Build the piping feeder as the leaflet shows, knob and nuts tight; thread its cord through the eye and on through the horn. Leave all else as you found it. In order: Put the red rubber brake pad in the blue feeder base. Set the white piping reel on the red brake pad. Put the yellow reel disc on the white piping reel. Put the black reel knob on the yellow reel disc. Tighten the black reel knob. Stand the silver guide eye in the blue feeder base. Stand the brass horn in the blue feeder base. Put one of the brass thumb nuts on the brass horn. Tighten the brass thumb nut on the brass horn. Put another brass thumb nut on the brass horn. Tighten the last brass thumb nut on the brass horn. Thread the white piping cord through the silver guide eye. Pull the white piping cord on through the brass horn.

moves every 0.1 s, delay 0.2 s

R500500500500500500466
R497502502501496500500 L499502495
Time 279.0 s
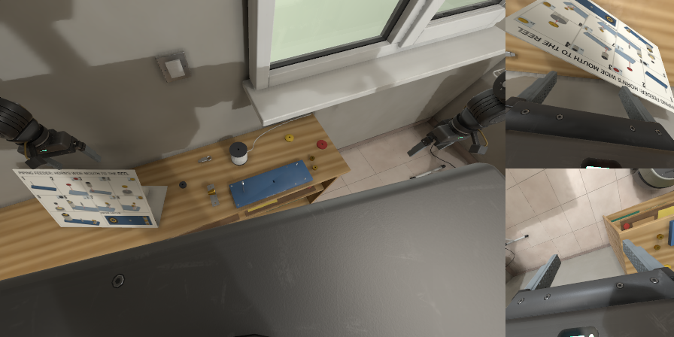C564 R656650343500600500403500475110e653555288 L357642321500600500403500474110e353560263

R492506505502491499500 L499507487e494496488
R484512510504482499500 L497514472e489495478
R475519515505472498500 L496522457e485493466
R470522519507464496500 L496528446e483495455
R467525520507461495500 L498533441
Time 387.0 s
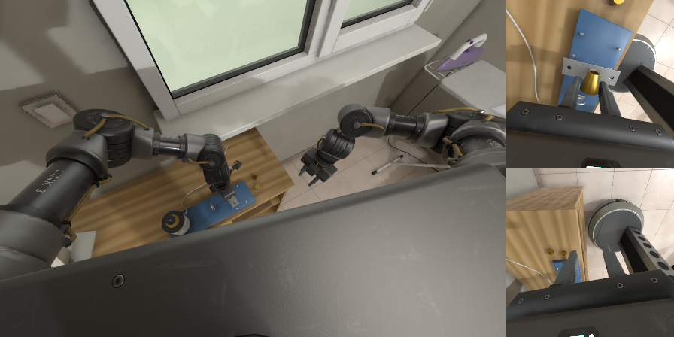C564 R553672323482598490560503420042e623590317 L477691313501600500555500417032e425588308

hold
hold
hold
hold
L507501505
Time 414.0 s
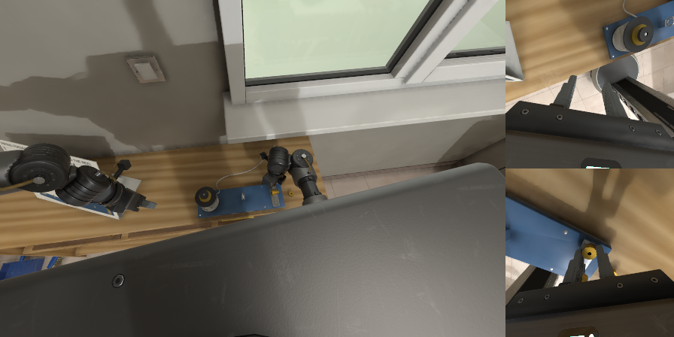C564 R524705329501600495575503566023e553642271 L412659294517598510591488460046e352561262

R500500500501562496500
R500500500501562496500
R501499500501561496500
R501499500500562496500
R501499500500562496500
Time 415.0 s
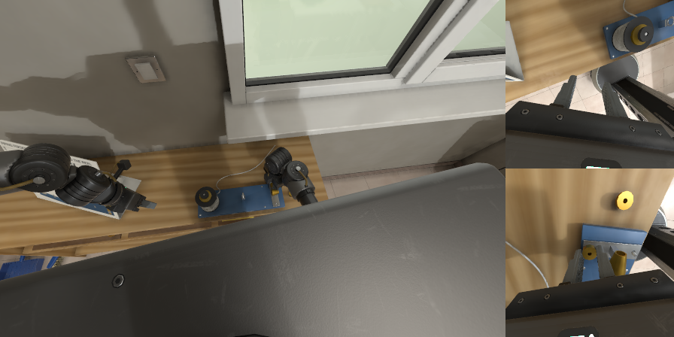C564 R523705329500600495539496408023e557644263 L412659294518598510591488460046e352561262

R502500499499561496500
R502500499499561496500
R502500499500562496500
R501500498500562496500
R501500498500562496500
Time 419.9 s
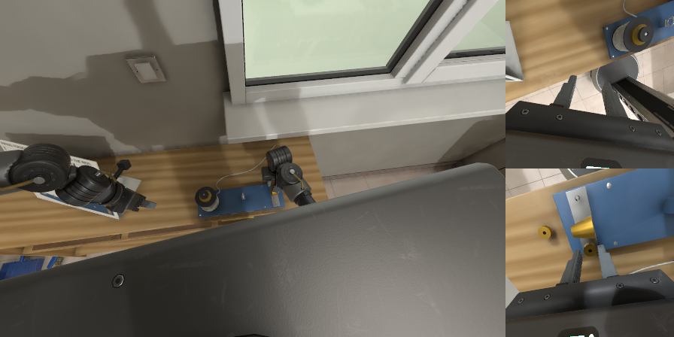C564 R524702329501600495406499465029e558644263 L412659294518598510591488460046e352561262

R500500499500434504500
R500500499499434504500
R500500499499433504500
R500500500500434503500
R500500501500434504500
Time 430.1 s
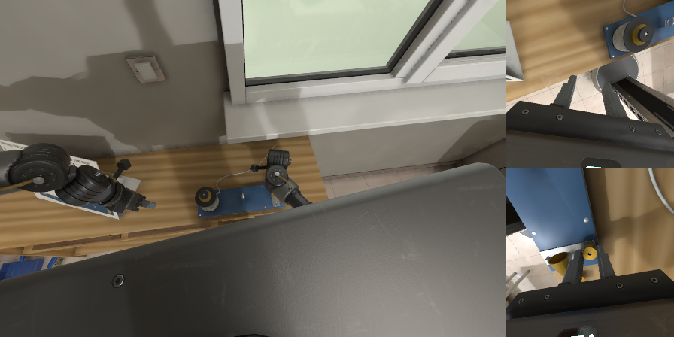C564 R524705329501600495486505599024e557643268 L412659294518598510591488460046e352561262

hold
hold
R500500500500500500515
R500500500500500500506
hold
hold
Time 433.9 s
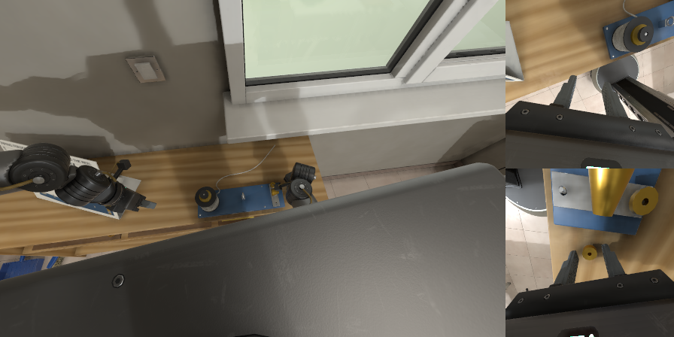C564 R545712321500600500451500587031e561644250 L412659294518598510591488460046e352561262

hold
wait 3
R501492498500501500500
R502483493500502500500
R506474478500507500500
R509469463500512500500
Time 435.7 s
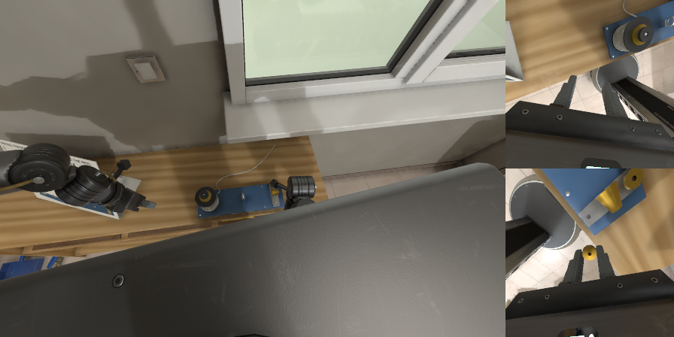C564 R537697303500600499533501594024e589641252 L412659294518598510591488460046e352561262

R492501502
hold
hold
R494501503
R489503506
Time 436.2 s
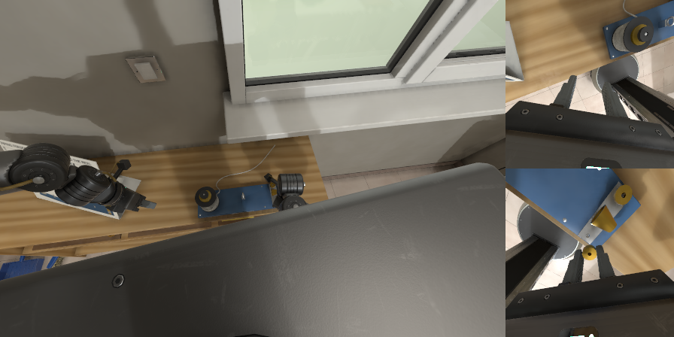C564 R531699306500600500548500588024e582642257 L412659294517598510591488460046e352561262

R488506507
R492509505
R496509502
R500507500
R501505499
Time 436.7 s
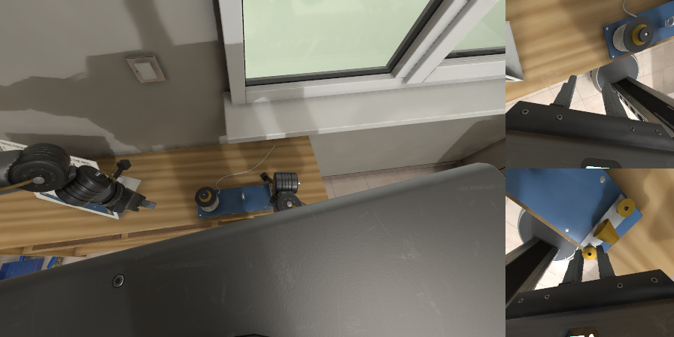C564 R527702308500600500548500588024e575643257 L412659294518598510591488460046e352561262

R501504499
R500503500
hold
hold
R500501500
R500500500
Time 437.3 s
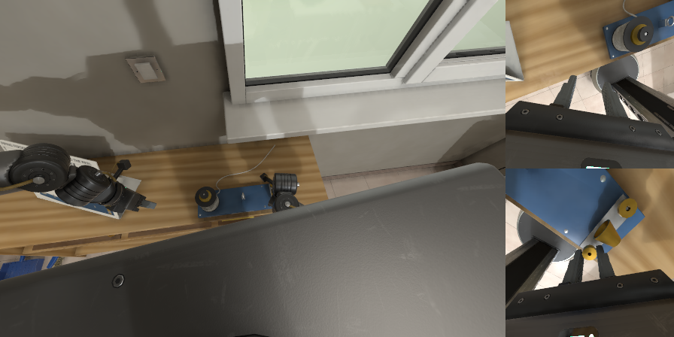C564 R527703309500600500548500588024e574644256 L412659294518598510591488460046e352561262

R500499500
hold
hold
hold
R500500499
R500502500
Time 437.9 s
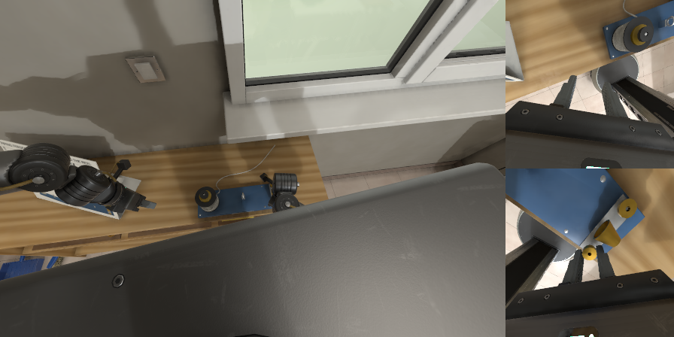C564 R527702308500600500548500588024e575644256 L412659294518598510591488460046e352561262

R500503500
R500503500
R500504500
R500503500
hold
R501502500
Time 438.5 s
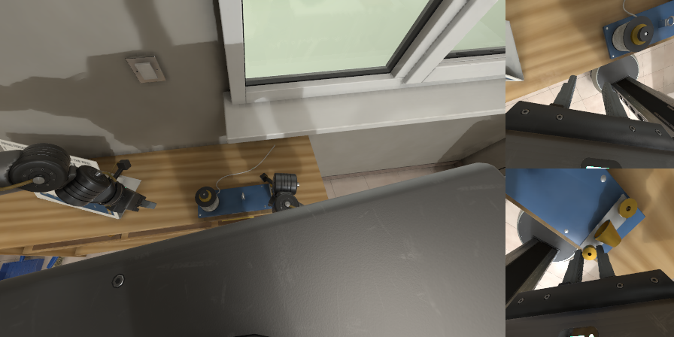C564 R527703309500600500548500588024e574644256 L412659294518598510591488460046e352561262

R500502500
R500502499
R499502499
R499502500
R499502501
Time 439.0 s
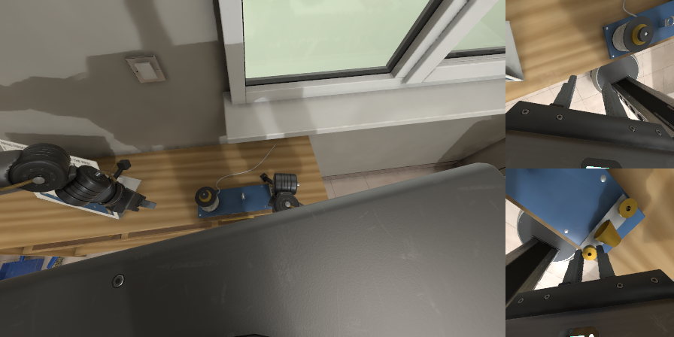C564 R527703308500600500548500588024e574644256 L412659294518598510591488460046e352561262

hold
hold
R500502501
R501502501
hold
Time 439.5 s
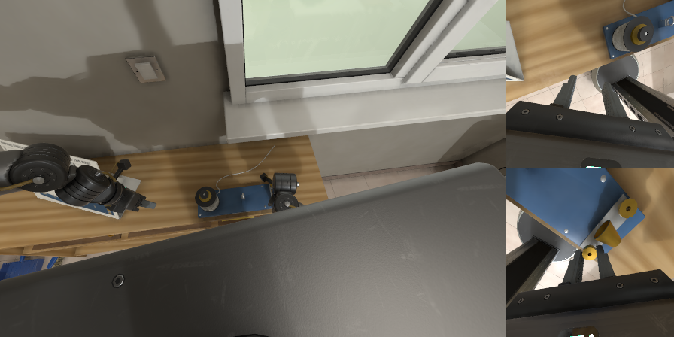C564 R527703309500600500548500588024e574644256 L412659294518598510591488460046e352561262

R502503500500501500500
R502502499
hold
R500502500
R500503500
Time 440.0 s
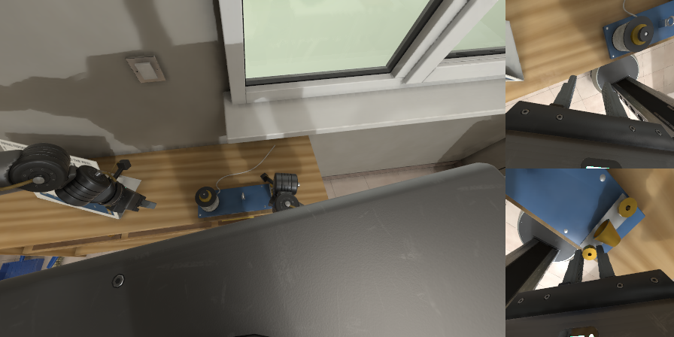C564 R527703308500600500549500587023e574644255 L412659294518598510591488460046e352561262

hold
R500503500
hold
hold
hold
R500502500
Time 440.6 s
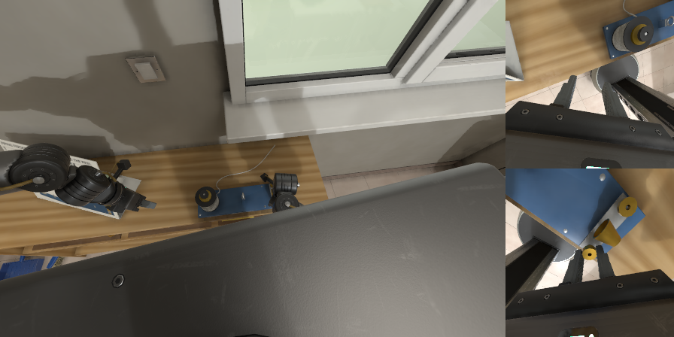C564 R527703308500600500549500587023e574644255 L412659294518598510591488460046e352561262

hold
hold
R501502500
R501501499
R501501499
R501502499
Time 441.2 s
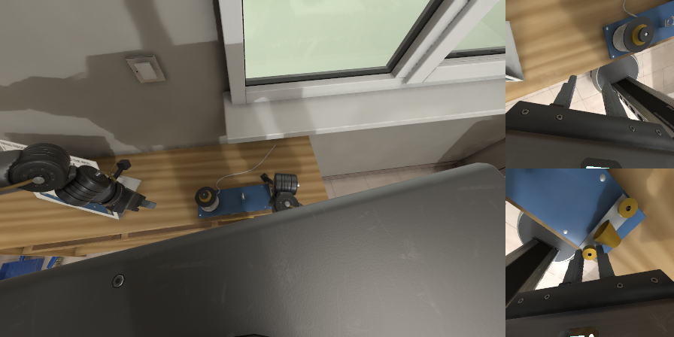C564 R527703308500600500549500587023e573644254 L412659294518598510591488460046e352561262

R500503499500500500500
R500503499
R500503499
R500502500500500500500
R500502500
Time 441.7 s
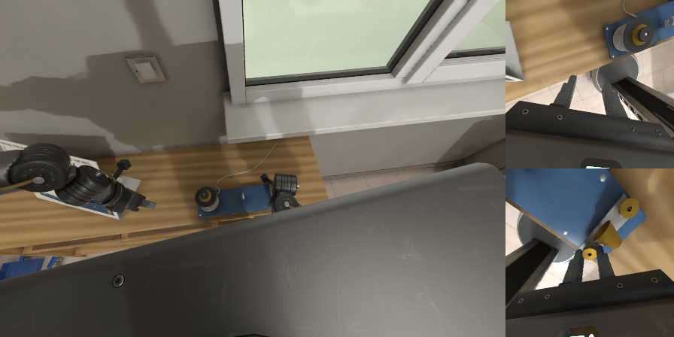C564 R527704308499600501549500587023e572644253 L412659294518598510591488460046e352561262

R500502500500500501500
hold
R501503500
R501504499
hold
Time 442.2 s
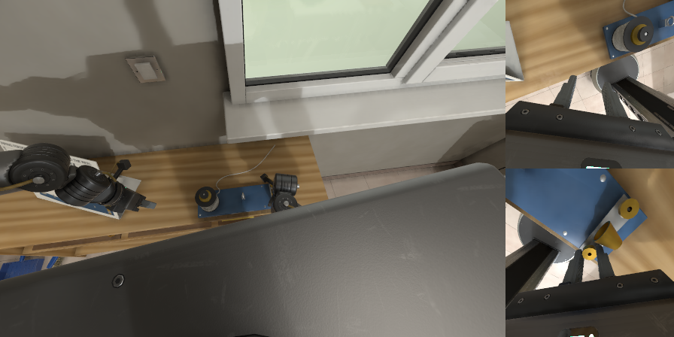C564 R527705309499600501549500587023e570644252 L412659294518598510591488460046e352561262

hold
R500502499
hold
R500500500500500500500
hold
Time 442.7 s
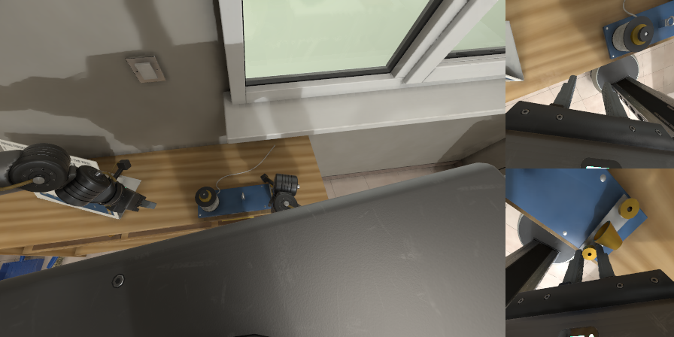C564 R527705308499600501549500587023e570644252 L412659294518598510591488460046e352561262

hold
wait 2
R500500500500500499500
R501500500499500499500
hold
R501500500499500499500
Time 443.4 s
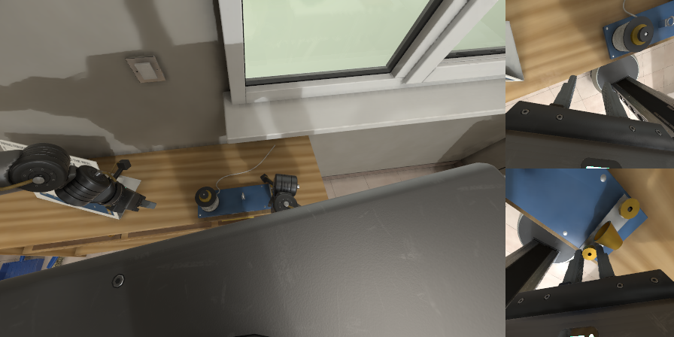C564 R527705308499600501549500587023e571644253 L412659294518598510591488460046e352561262

hold
hold
R501500500500500500500
hold
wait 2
R501500500504522501500
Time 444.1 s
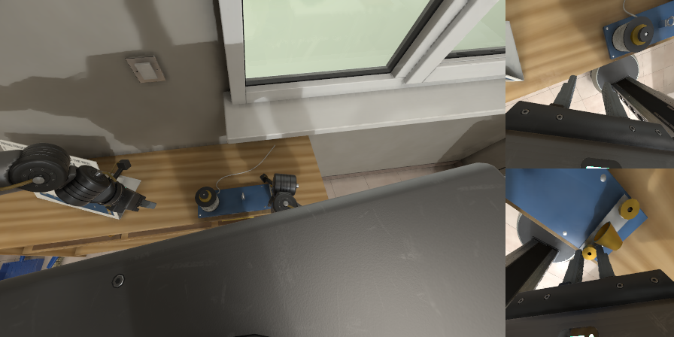C564 R527705308500600500549500587023e571644253 L412659294518598510591488460046e352561262

R501499500507544502500
R501499500506560503500e492500495
R501499500503562503500e493500499
R501499500500563504500e495500502
R501499500500558504500e496500504
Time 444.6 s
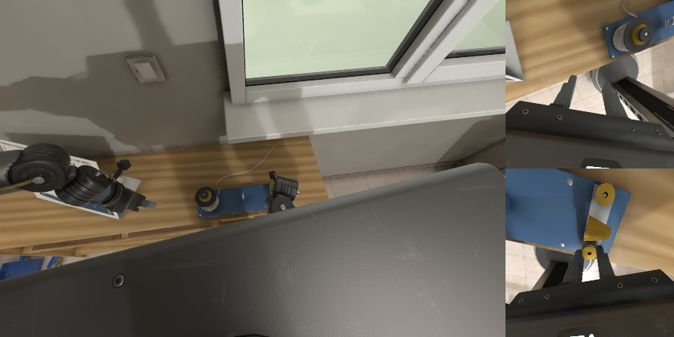C564 R527705308499600506587498549023e569644251 L412659294518598510591488460046e352561262

R501500501500540503500
R502500501500519501500
hold
hold
hold
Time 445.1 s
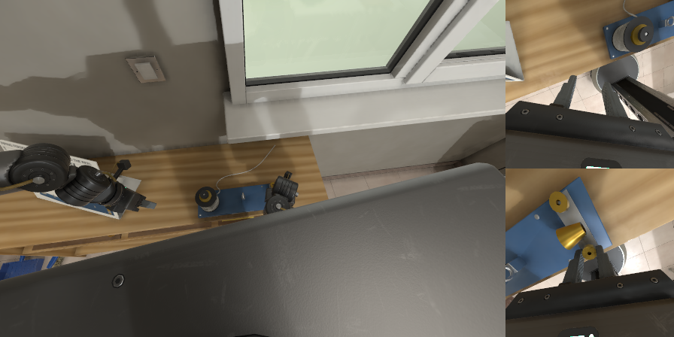C564 R527705308499600507599502486023e567644252 L412659294518598510591488460046e353561262

R501500500500500500500
hold
hold
hold
R501500500500499500515
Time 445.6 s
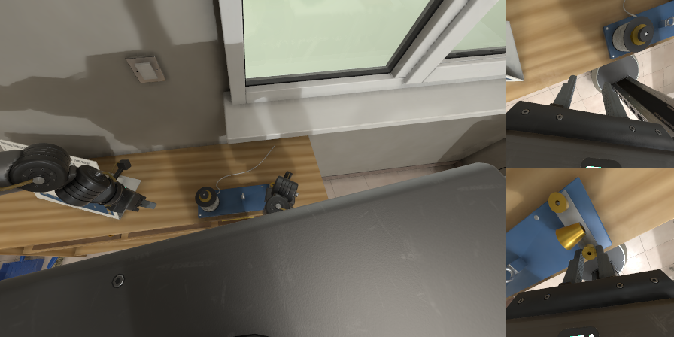C564 R527705308499600507599502485023e567644252 L412659294518598510591488460046e352561262

R501500500500499500506
hold
hold
R499497501500497500500
R500490502500493500500
R501486502500483499500e535497525
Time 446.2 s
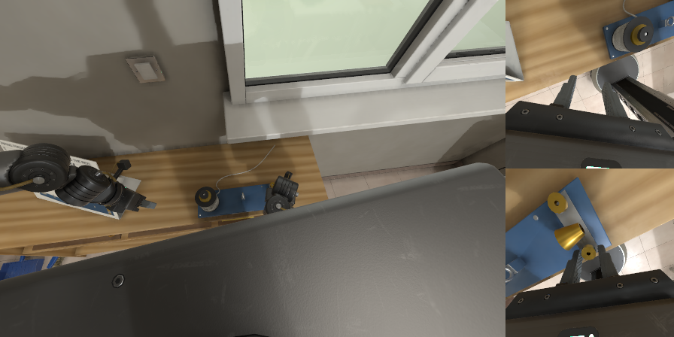C564 R527705308499600507599502486029e567644253 L412659294518598510591488460046e352561262

R502490500500466498500
R502495499500450497500
R500498498500440496500
R500499499501437495500
R499500500501436496500
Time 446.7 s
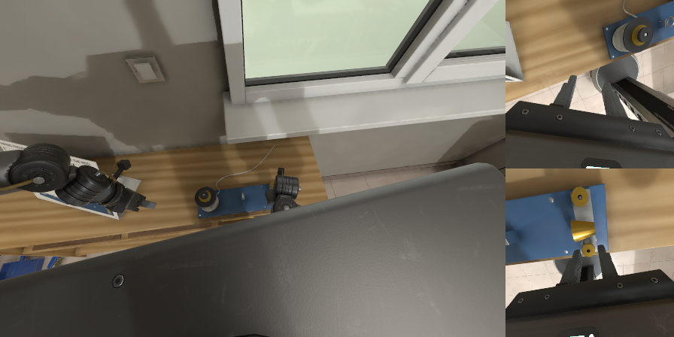C564 R527701309499600507591498542029e577643257 L412659294517598510591488460046e352561262

R500500500500435496500
R500500500500435496500
R501500499501435496500
R500500500501435496500
R499500499501435496500
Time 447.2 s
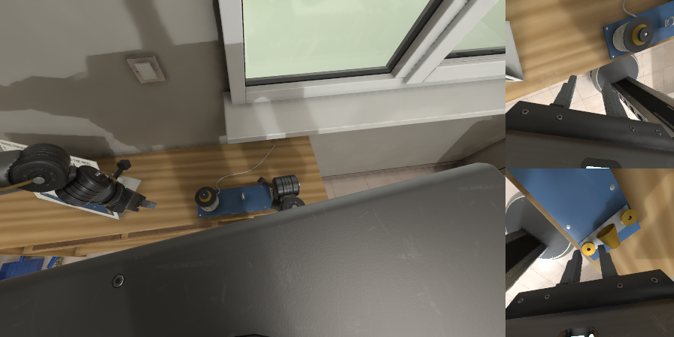C564 R527701309499600507509493599029e579643251 L412659294517598510591488460046e352561262

R499499500501435496500
R500500500500435496500
R501500500500435495500
R500500500501434495500
R500500500501435496500
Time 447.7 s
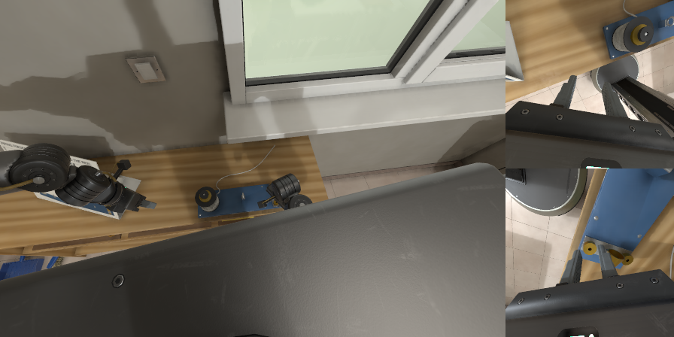C564 R527701309499600507418495556029e578643247 L412659294518598510591488460046e352561262

R500500500500435496500
R500500500500435495500
R500500500501434495500
R500500500501434496500
R500500500500434496500
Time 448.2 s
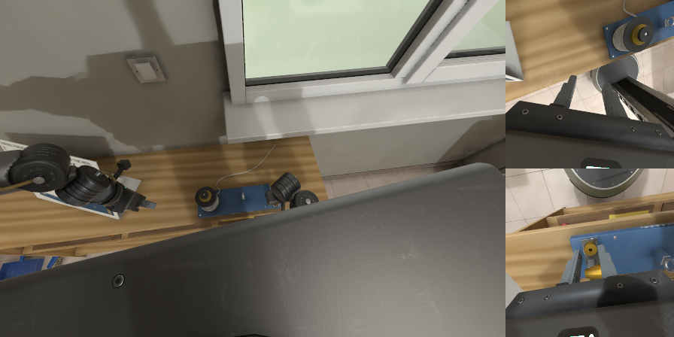C564 R527701309499600507410503456029e577643245 L412659294518598510591488460046e352561262

R500500500500435495500
R500500500501435495500
R500500500501435495500
R500500500500435496500
R501500500500435495500
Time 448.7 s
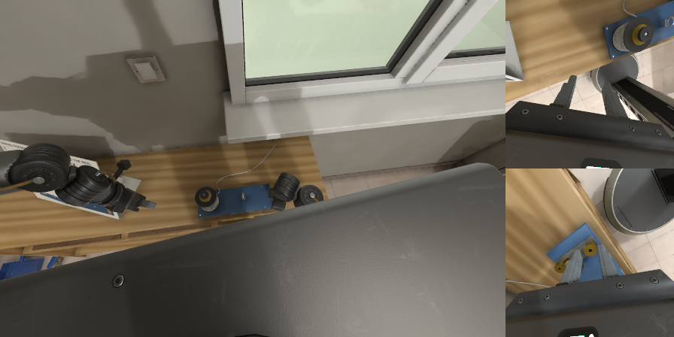C564 R527701308499600507494507400029e573643244 L412659294518598510591488460046e352561262

R500500500500434495500
R500499500501434495500
R500499501500435496500
R500500500500435496500
R500501500500434495500e492501504
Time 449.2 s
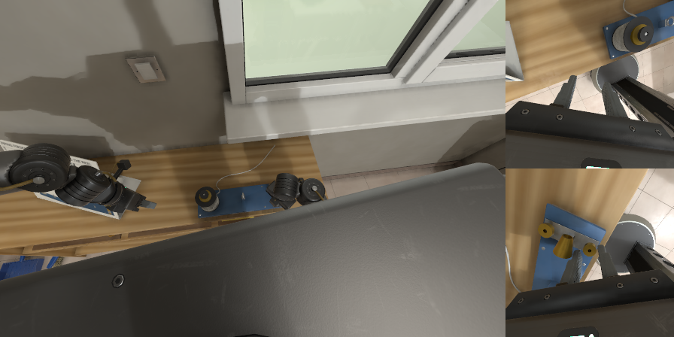C564 R527701309499600507584505446029e566644246 L412659294518598510591488460046e352561262

R500500500501435495500e500500502
R500500499501436495500e502500500
R501500499501437496500e500500500
R500500500500439496500e499500501
R500501501500443496500
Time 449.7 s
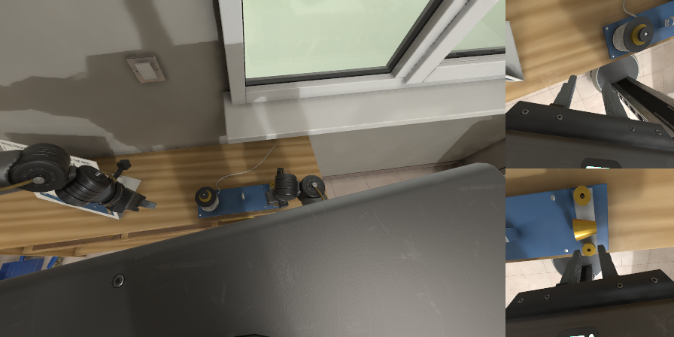C564 R527701308499600507589497545029e564644248 L412659294518598510591488460046e352561262

R499503501500453497500
R500509500500469498500e520501515
R501512500500485499500e529500518
R502510499e524500513
R501504500500500501471
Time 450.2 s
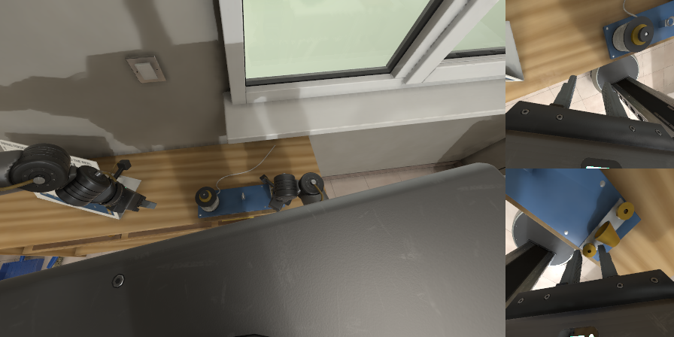C564 R527704309500600507543494590029e570644253 L412660294518598510591488460046e353561262

hold
hold
hold
hold
hold
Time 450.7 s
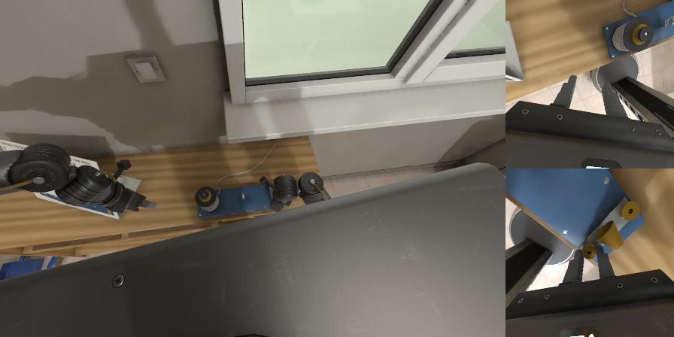C564 R527705309499600506543495590023e571644254 L412659294518598510591488460046e352561262

R499500501500522501500
R499500501500544503500
R500500501500560504500
R500500501500562505500
R500500501500563504500
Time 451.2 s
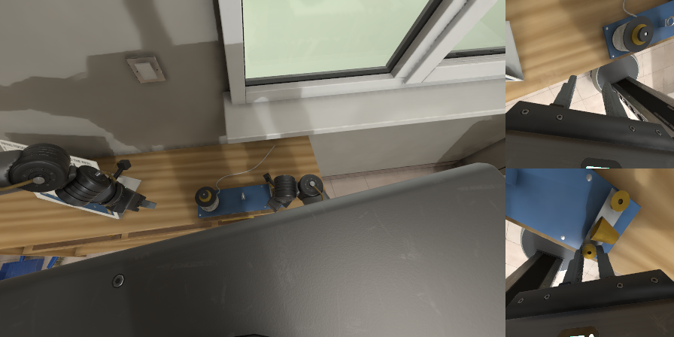C564 R527705309499600507577497564023e573644252 L412659294518598510591488460046e352561262

R501500502500563504500
R501500502500562504500
R502500502500562505500
R502500502500562505500
R502500502500562505500
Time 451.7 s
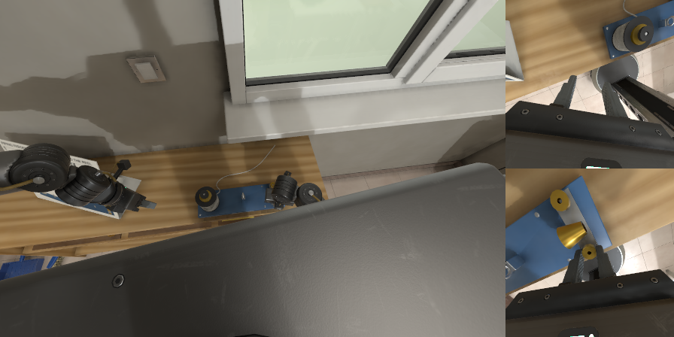C564 R527705308499600507595503470023e576643247 L412659294518598510591488460046e353561262

R503500501500562504500
R503500501500562504500
R503500501500562504500
R503500501500563504500
R503500500500562504500
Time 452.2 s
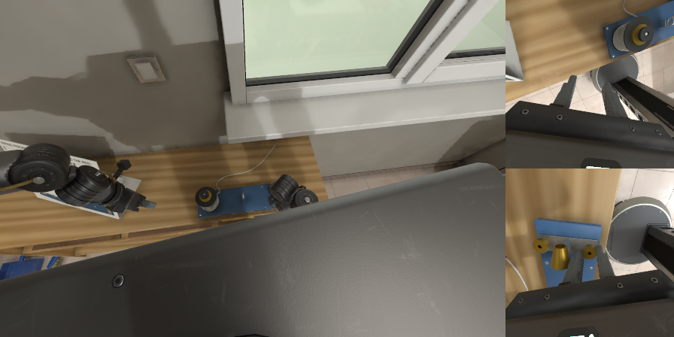C564 R526705308499600507526507404023e577643245 L412659294518598510591488460046e353561262

R503500500500562504500
R503501500500562504500
R503501499499562504500
R503501499499562504500
R503501499499562504500
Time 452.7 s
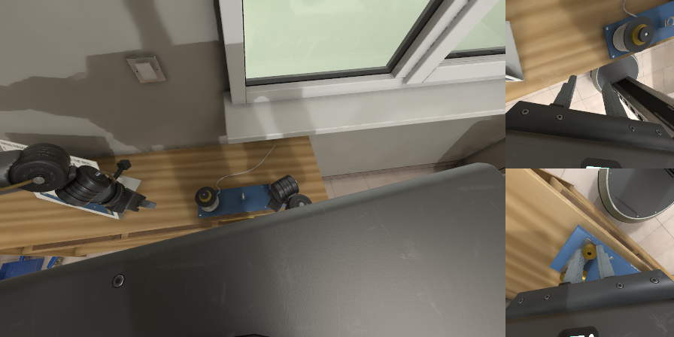C564 R526705309499600508433505426023e577643246 L412659294518598510591488460046e352561262

R503501498499561504500
R502501498499562504500e490502507
R502500498499562505500
R502500498499562505500
R502500498499562505500
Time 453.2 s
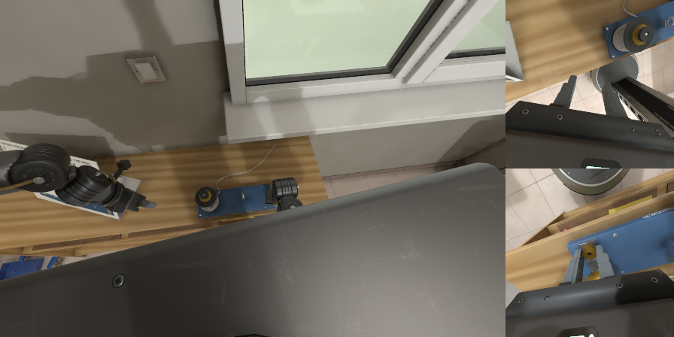C564 R527705309499600508400499506023e575643248 L412659294518598510591488460046e353561262

R501501498499562505500
R501501498499562505500e489501502
R501501499499561505500e494501499
R501501499500562505500e499500497
R501500499500562505500e498500496
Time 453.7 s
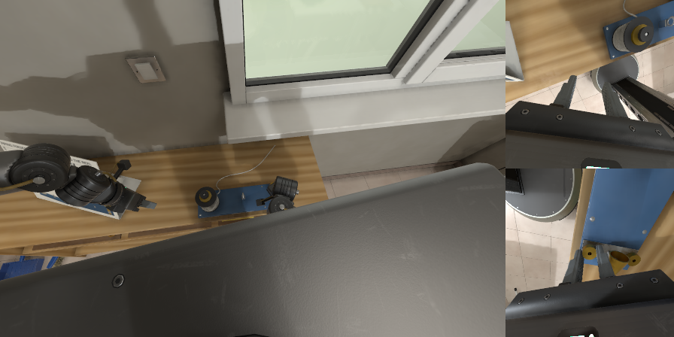C564 R527705309499600507460494591023e569644252 L412659294518598510591488460046e352561262

R501500499500562504500e498499497
R501500499500559504500e499499497
R501500500500540502500
R501500500500519501500
hold
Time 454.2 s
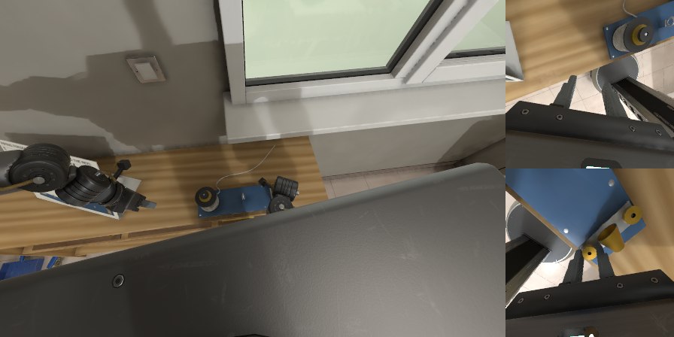C564 R527705308499600507544494590023e568644251 L412659294518598510591488460046e352561262

hold
R501500500500500500515
R501500500500499500506
hold
hold
hold
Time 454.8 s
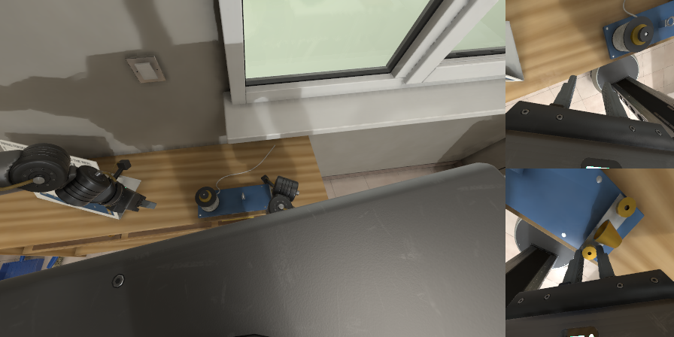C564 R527705308499600507552495585023e568644251 L412659294518598510591488460046e352561262

hold
R500499500
R499493501500495500500e519499510
R499487501500487499500e531498518
R501488500500470498500e529497512
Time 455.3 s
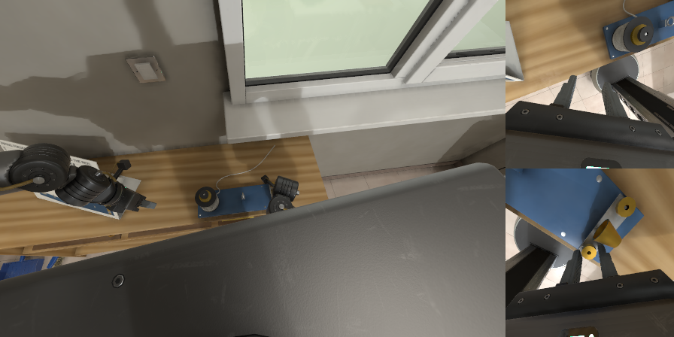C564 R527705309499600507551495586029e568644251 L412659294518598510591488460046e352561262

R501493499501454497500
R500498498500442496500
R499499499501437496500
R499500500500435496500
R500500500500434496500
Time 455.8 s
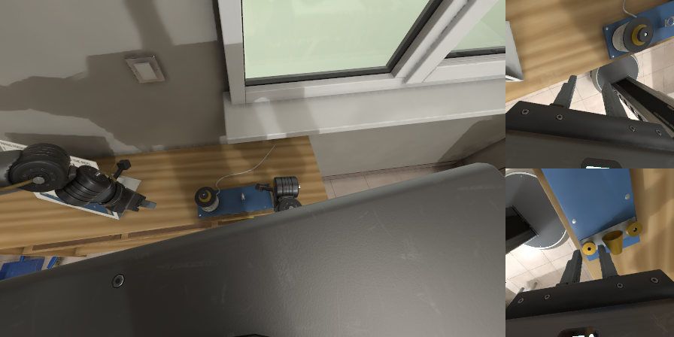C564 R527701309500600507481493598029e578643254 L412659294518598510591488460046e352561262

R500500501501434496500
R500500500501434496500
R500500500501434496500
R500499499500434495500
R500500499500435495500
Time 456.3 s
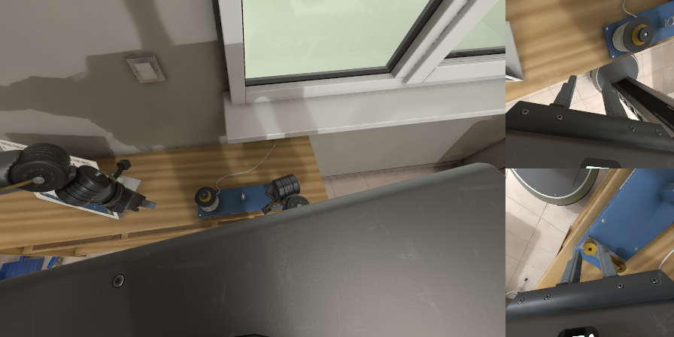C564 R527701309499600507405497531029e578643248 L412659294517598510591488460046e352561262

R500500500500434495500
R500500501501434496500
R500500500501434496500
R500500499500435496500
R500500500500434495500
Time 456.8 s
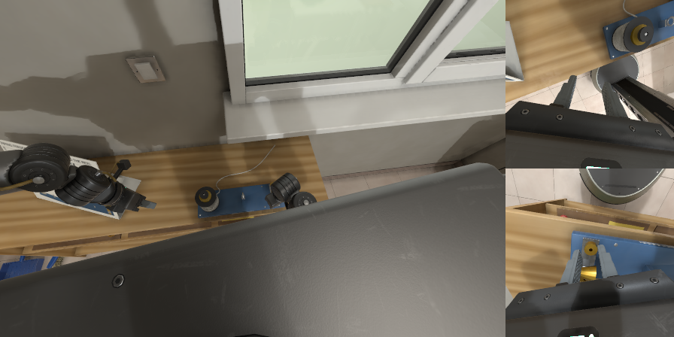C564 R527701309499600507426504432029e577643245 L412659294518598510591488460046e352561262

R500500500500434495500
R500500500501434496500
R501500500501435496500
R500500500501434496500
R500500500500434495500
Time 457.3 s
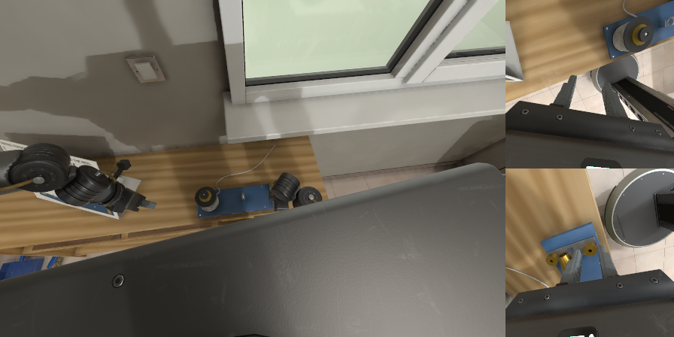C564 R527701308499600507523507403029e574643244 L412659294518598510591488460046e352561262

R500500500500435495500
R500500500500434495500
R500500500501434496500
R500500500501435496500
R500500500501435495500e489500508
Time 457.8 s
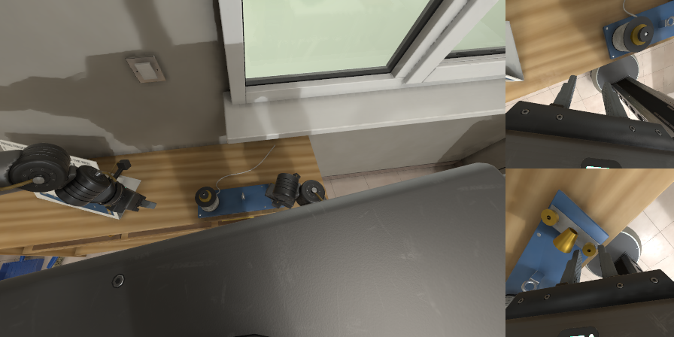C564 R527701308499600507596503474029e568644246 L412659294518598510591488460046e352561262

R500500500500436495500e491500504
R500500501500437495500e495500502
R500501500500441496500
R500502500501447497500e502500504
R500507500500464498500
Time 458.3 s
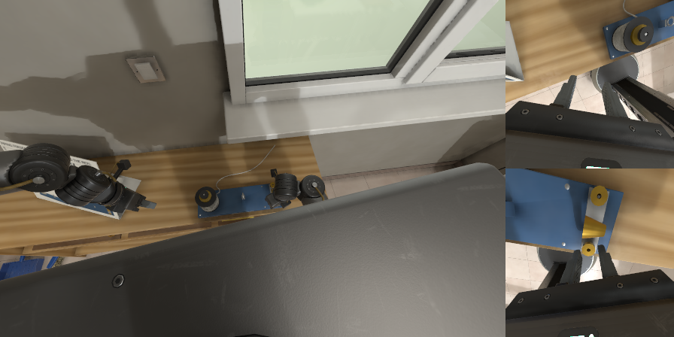C564 R527701309499600507579496561029e565644248 L412659294518598510591488460046e352561262

R500512500500481498500
R500511500500493499500
R501506500500498500471
hold
hold
